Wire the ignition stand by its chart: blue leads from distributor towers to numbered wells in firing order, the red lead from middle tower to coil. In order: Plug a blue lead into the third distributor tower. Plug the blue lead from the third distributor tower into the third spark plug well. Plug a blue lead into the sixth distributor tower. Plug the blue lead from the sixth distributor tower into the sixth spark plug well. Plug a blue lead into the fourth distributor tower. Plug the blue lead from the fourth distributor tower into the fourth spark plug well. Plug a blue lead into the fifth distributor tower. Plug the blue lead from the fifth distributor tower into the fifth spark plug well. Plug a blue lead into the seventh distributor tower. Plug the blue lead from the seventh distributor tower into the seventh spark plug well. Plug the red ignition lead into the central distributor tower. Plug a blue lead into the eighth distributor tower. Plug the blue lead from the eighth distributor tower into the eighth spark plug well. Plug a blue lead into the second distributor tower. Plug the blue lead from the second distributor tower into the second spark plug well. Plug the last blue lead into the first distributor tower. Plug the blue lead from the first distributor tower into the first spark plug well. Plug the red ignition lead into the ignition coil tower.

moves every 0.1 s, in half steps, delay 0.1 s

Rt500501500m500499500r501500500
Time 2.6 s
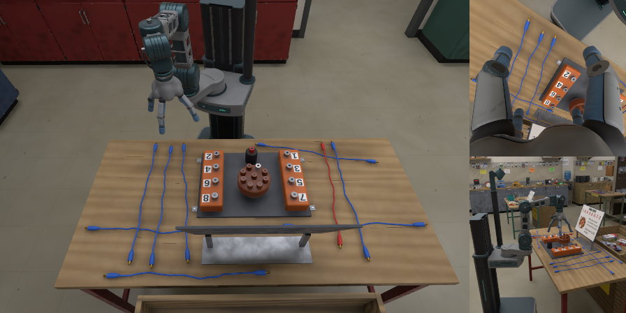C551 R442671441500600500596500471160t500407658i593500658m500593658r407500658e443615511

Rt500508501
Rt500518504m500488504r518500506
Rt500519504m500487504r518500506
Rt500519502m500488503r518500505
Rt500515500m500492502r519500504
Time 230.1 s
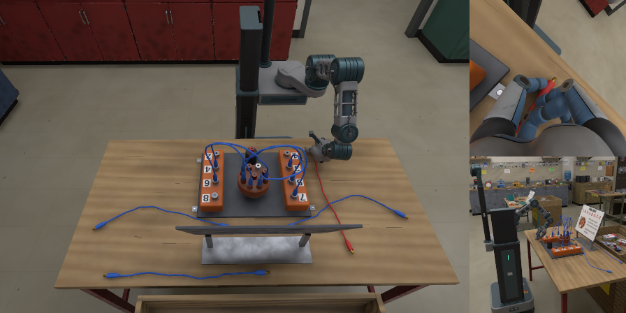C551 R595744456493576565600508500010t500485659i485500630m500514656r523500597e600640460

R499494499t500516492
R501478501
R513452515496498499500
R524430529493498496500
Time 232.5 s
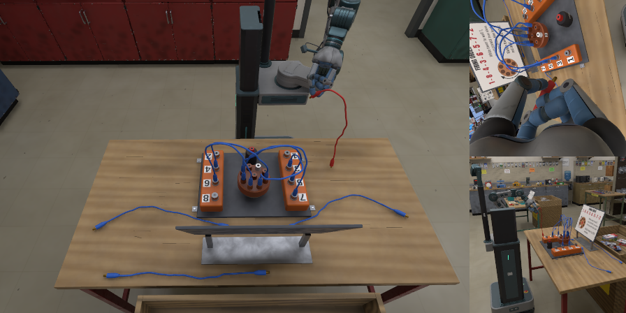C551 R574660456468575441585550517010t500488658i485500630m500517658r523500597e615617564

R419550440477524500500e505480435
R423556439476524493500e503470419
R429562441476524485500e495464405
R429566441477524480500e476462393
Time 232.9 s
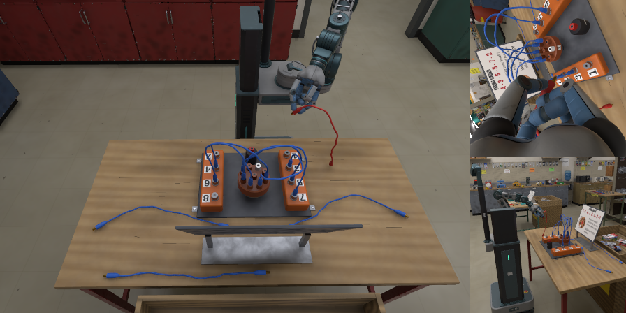C551 R557670444458565437587550494010t500488658i485500630m500517658r523500597e616613550

R432568441476522476500e458470389
R433568440476520473500
R433568440476518471500
R434570438477514469500
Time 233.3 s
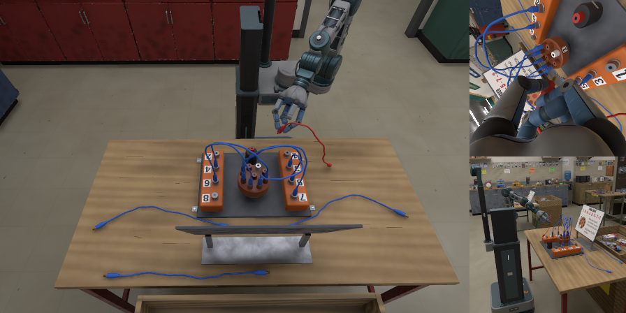C551 R543684432459562433591532474010t500488658i485500630m500517658r523500597e608607528

R434572438481512470500
R436568437486510475500e401524403
R441558434490506482500
R453546434
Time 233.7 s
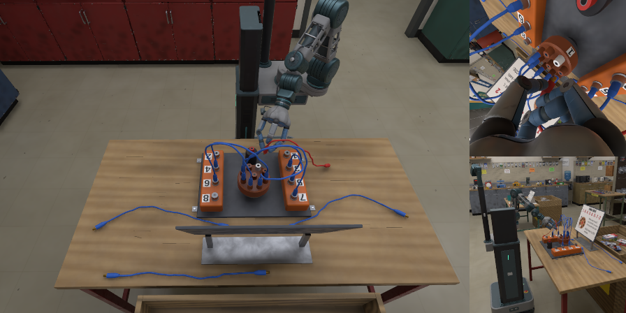C551 R530696420464560429593513464010t500488658i485500630m500517658r523500597e588609508

R463534438499500496500
R473524445
R481518456
R486514466
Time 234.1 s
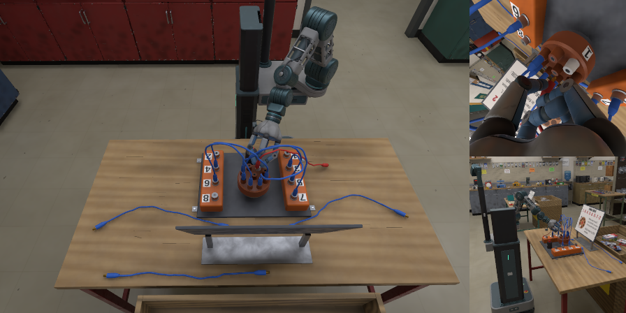C551 R521703406466560427593508464010t500488658i485500630m500517658r523500597e576614495

R493510479
hold
R500500500
hold
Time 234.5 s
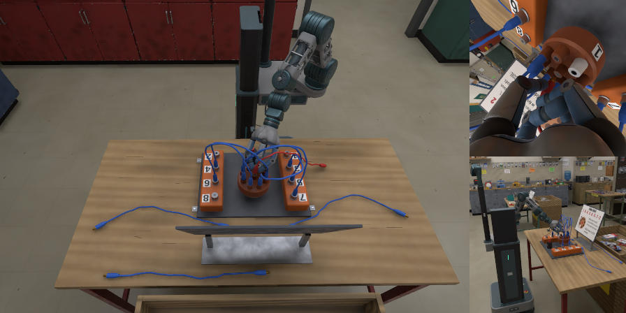C551 R520705403466560427593508464010t500488658i485500630m500517658r523500597e574616491

hold
hold
hold
R499500501499504496500
R499500501499506493500
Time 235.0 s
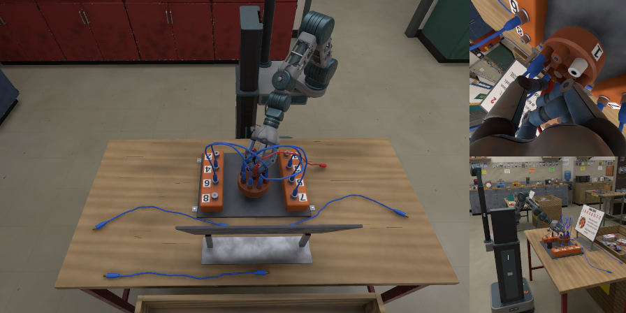C551 R520705403466560427593508463010t500488658i485500630m500517658r523500597e574616491

R497500503498508490500
R497500503500508489500
R497500503500508489500
R499500501498506490500
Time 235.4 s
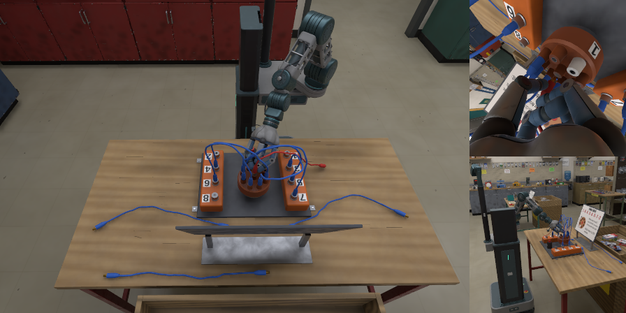C551 R519705403467561429591501459010t500488658i485500630m500517658r523500597e574616492

R500502500
R500506500500502497500
R500510500
R500512500
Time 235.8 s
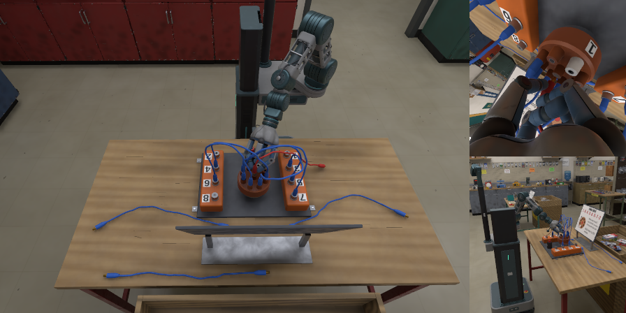C551 R519705403467562429590497456010t500488658i485500630m500517658r523500597e573616491

R501512501
R501512501
hold
R500508500500500500500
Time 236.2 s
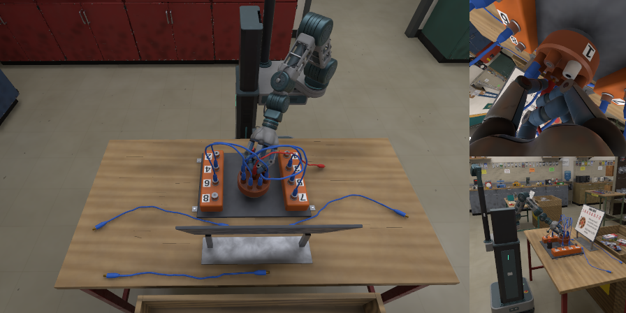C551 R519707403467562429590497456010t500488658i485500630m500517658r523500597e572617490

R500506500
hold
hold
hold
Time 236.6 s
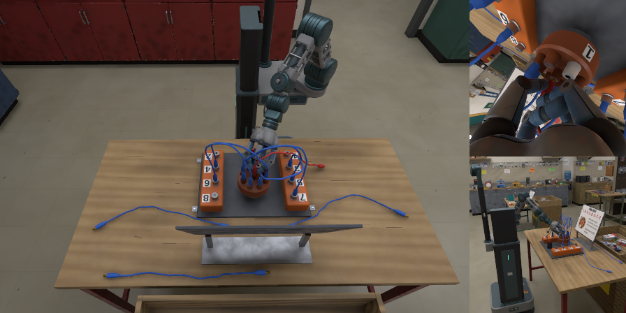C551 R519708403467562429590497456010t500488658i485500630m500517658r523500597e572617490

R500506500
R500510500
R500516500
R500520500
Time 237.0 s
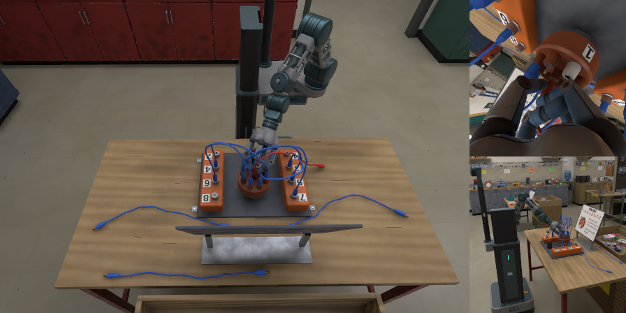C551 R519708404467562429590497456010t500488658i485500630m500517658r523500597e572617490

R501524501
R501528501
R501530501
R500520500
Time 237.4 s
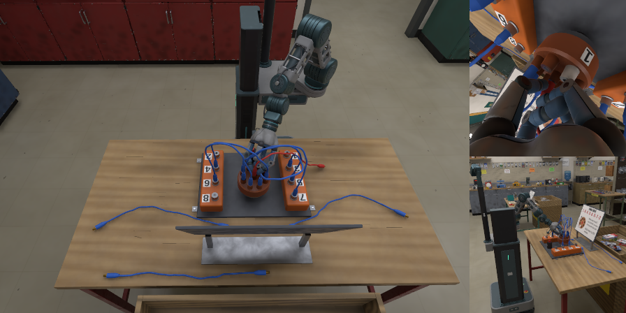C551 R519710403467561428590497456009t500489657i485500630m500517658r523500597e571618489

R501516501
hold
hold
R501514501
R501506501
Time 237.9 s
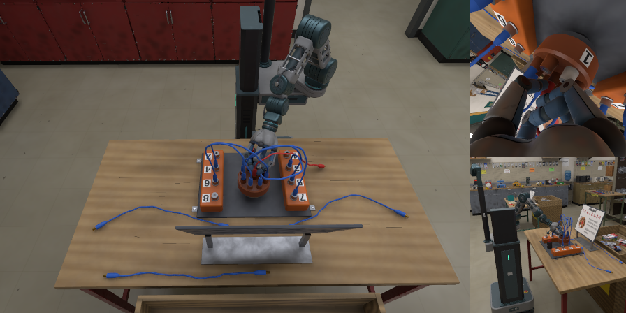C551 R519710403467561428590497456009t500489657i485500630m500517658r523500597e571618489

R501498501
R500496500
hold
hold
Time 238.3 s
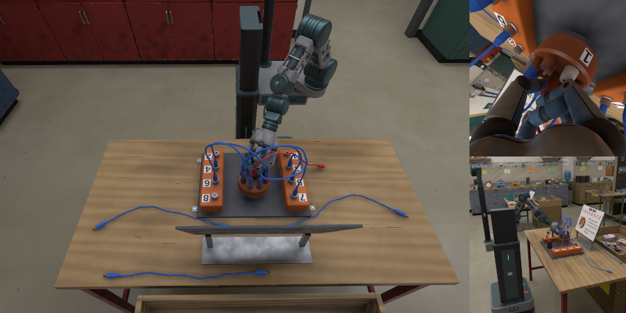C551 R519710403467562429590497456010t500489657i485500630m500518658r523500597e571618489

Rt500497498m500503500
Rt500490498m500505500
Rt500490498m500506500
Rt500490497m500505500
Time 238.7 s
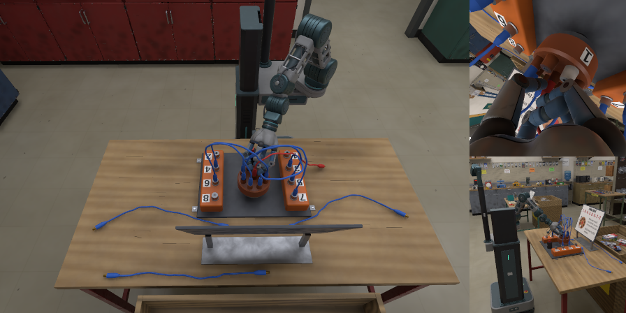C551 R519710403467562429590497456018t500484656i485500630m500520658r523500597e571618489

Rt500490501m500501500
Rt500494502
Rt500497503
hold
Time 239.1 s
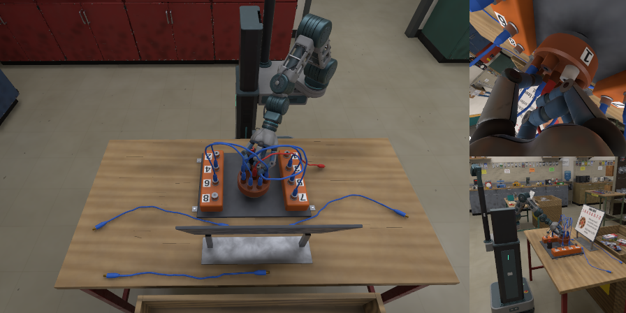C551 R519710403467562429590497456031t500473657i485500630m500523658r523500597e571618489

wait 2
R503498508m500500499
R507496515
R513492527
R516488535
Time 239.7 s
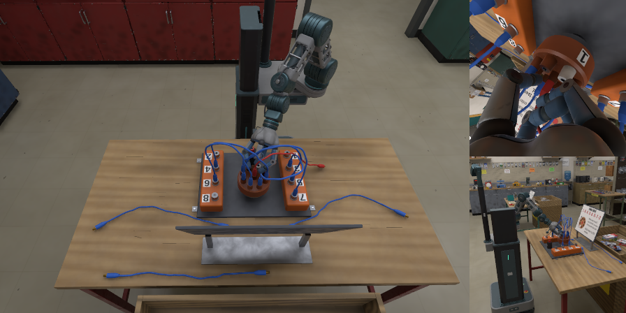C551 R520709406467562429590497456030t500473657i485500630m500522657r523500597e572617491

R522484549
R526478556499502499500
R530468555494512489500
R534460548486526478500
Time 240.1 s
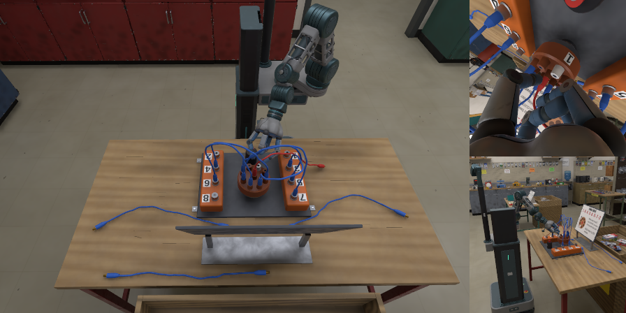C551 R525705416466562429589495454030t500473657i485500630m500522657r523500597e578613498

R531462534480538466500
R526468522474546461500
R517474514471550458500
R514476511470550456500
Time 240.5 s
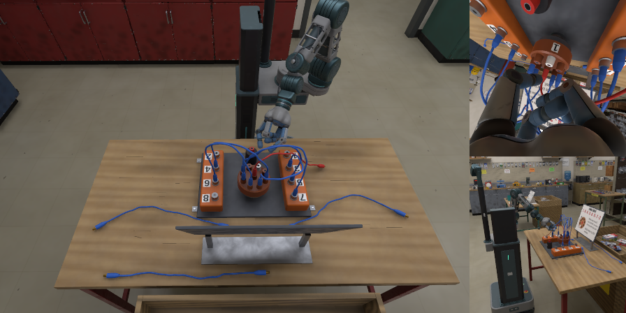C551 R531697423461559429568467435030t500473657i485500630m500522657r523500597e588609508

R514476508468550458500
R513480507468550458500
R511480506470550459500
R510480504469550461500
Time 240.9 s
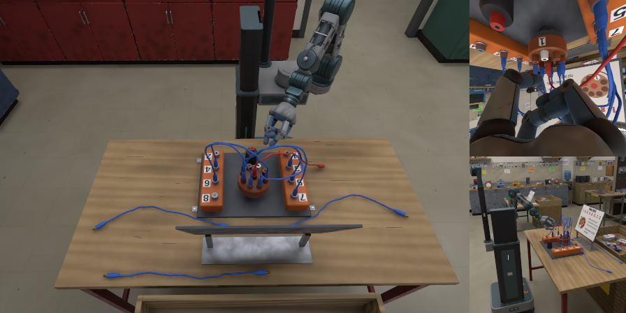C551 R534693424454556431533438428030t500473657i485500630m500522657r523500597e595608512

R510480504467550459500
R513480504467550459500
R511480506468550458500
R511482506468550458500
